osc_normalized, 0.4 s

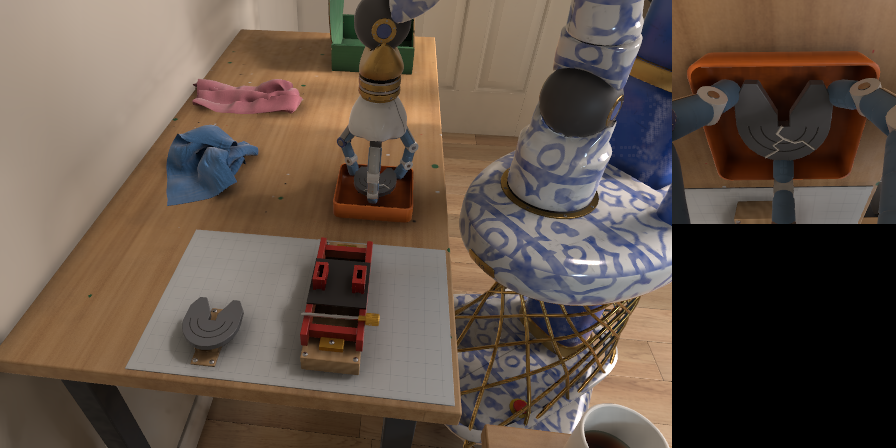R 332 -130 33, -2 0 -100, -40 92 0, 72, tips 0 -43 146, 37 21 146, -41 23 146. Base. Camera 703 414 504, -36 -66 -66, -88 48 0

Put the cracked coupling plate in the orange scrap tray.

[-0.002, 0.002, -0.042, 0.000, 0.000, 0.000, -0.03, 0.000, -0.114, 0.025, 0.120, 0.078, 0.032, -0.129, 0.088, 0.027, 0.000, 0.000, 0.000]
